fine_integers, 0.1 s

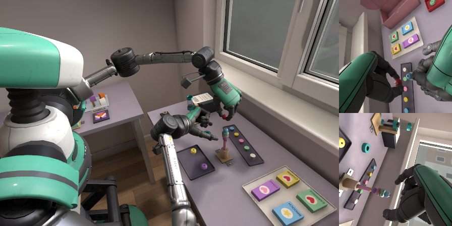R 557 -42 176, 79 -27 -55, 33 95 0, 40, tips 15 8 125, 15 84 126, 7 43 73, -10 40 64, -22 40 58. L 620 -28 205, 15 19 -97, -34 93 13, 5, tips 15 -32 124, 16 -59 126, 7 -45 63, -10 -43 56, -22 -42 51. Base. Camera 289 -452 603, 24 78 -57, 93 -36 -11
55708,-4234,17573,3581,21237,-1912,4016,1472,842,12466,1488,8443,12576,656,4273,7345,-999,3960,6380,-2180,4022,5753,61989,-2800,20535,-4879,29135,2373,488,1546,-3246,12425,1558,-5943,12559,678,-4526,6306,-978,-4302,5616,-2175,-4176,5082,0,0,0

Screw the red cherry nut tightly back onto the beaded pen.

55535,-4291,17656,3537,21053,-1961,4086,1481,781,12464,1494,8482,12575,656,4305,7418,-999,3956,6537,-2171,4047,5748,62215,-4135,19299,-4574,29108,2811,0,1611,-4663,11997,1849,-4485,12067,674,-4533,6307,-994,-4284,5605,-2140,-4178,5073,-12,-7,0
